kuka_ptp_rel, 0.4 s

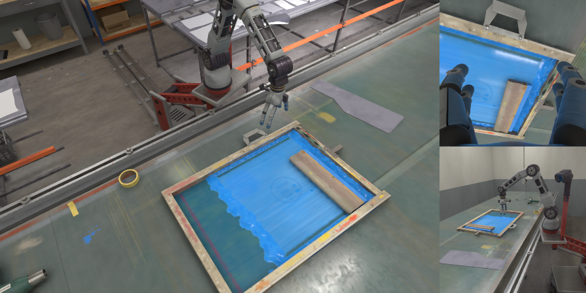R joints 19 21 103 0 55 -109, 776 -168 221, 0 0 -100, 0 100 0, 126, tips 18 -74 147, 18 74 147, -18 74 147, -18 -74 147. Torso joints 411. Base. Camera 1249 -1040 1097, -46 48 -74, 76 64 -6

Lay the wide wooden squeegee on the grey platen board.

PTP_REL {A1 -1.66, A2 10.03, A3 -11.52, A4 0.21, A5 -0.07, A6 5.67}
SET_base({forward 0.5, left -0.2, turn_left 0.00})
